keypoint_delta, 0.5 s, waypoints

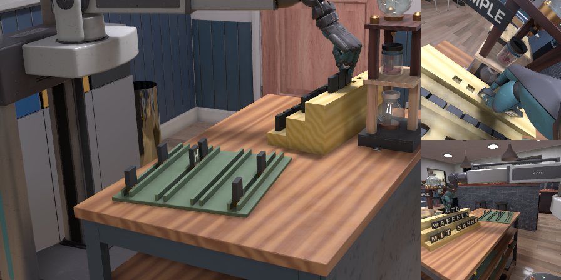R 359 482 1931, -5 99 13, 80 12 -59, 0, tips 15 40 122, 16 63 122, 7 32 71, -8 28 64, -17 31 57. Camera 664, -2 33 94, 100 5 0

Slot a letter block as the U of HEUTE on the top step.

R500505499t502516493i502487497m500500500r500500498l500500501
